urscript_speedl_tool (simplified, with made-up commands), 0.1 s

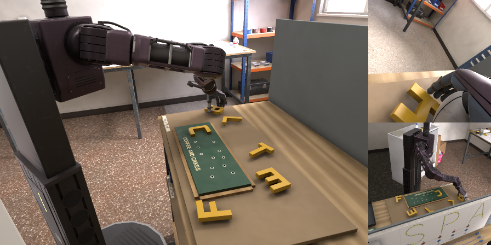R 113 449 1029, -1 100 -1, 66 1 75, 64, tips 13 3 105, 18 79 106, 4 80 105, -10 82 102, -23 87 86. Base. Camera 1341, -3 45 89, 100 7 0

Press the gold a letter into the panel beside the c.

speedl(in_tool([0.000, 0.000, 0.000, 0.00, 0.00, 0.00]), a=5)
rq_move(27)
set_thumb([0.000, 0.000, 0.000])
set_index([0.000, 0.000, 0.000])
set_middle([0.000, 0.000, 0.000])
set_ring([0.000, 0.000, 0.000])
set_little([0.000, 0.000, 0.000])
set_base([0.000, 0.000, 0.00])
